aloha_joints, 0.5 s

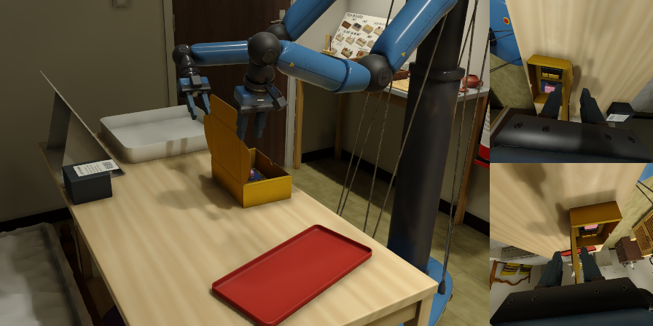R joints 14 38 51 47 -98 -102, 637 -192 183, 3 74 -67, -100 0 -4, 36. L joints 0 35 77 16 -109 -84, 636 154 236, 4 -26 -96, 100 0 4, 36. Torso joints 757. Base. Camera 1140 1207 663, -39 -83 -40, -91 42 0
[-0.006, 0.615, 1.342, 0.279, -1.904, -1.471, 0.38, 0.252, 0.661, 0.886, 0.821, -1.712, -1.788, 0.38, 0.757, 0.000, 0.000, 0.000]

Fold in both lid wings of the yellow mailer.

[-0.027, 0.623, 1.188, 0.271, -1.804, -1.479, 0.38, 0.188, 0.678, 0.756, 0.818, -1.617, -1.796, 0.38, 0.757, 0.000, 0.000, 0.000]
